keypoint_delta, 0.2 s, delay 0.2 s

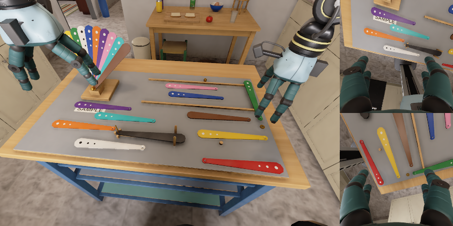R 261 287 300, -8 100 -2, 41 6 91, 112, tips 19 -66 131, 19 66 131, -19 66 131, -19 -66 131. L -233 200 279, 0 100 0, 99 0 13, 112, tips 19 66 131, 19 -66 131, -19 -66 131, -19 66 131. Head -8 49. Camera 457, 0 75 66, 100 0 0

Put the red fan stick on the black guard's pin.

R479499502560507493482494515t500500500i500500500m500500500r500500500 L500500500500500500500500500
